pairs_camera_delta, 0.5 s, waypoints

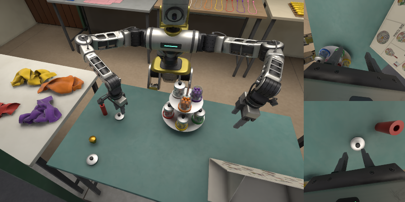R -180 50 955, 2 65 76, -75 -49 44, 41. L 375 79 753, -15 61 78, -21 75 -63, 68. Base. Camera 832, -2 -65 -76

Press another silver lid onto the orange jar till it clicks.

R: position x=-14 y=+14 z=+21 rotation rx=-0.1 ry=-0.1 rz=+0.2 | L: position x=+0 y=+0 z=+0 | base forward=+0 left=+0 turn_left=+0.0
